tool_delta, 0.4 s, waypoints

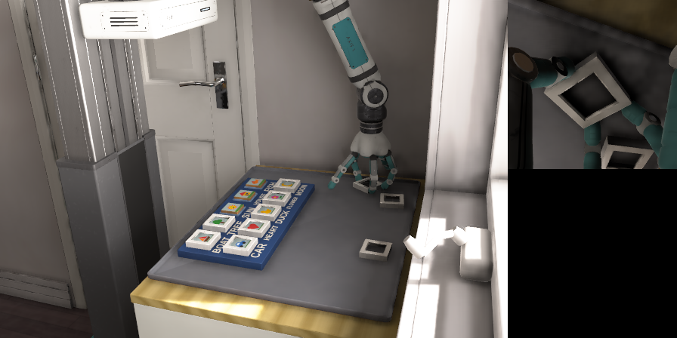R 283 589 1316, 0 100 0, 55 0 -84, 62, tips 0 -39 147, 107 -35 134, 23 32 147, -22 31 147, -107 -35 134. Camera 612, -2 37 93, 100 6 0

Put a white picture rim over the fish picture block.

R498499485500500500485t500506498i498501501m498496499r502496499l508503505
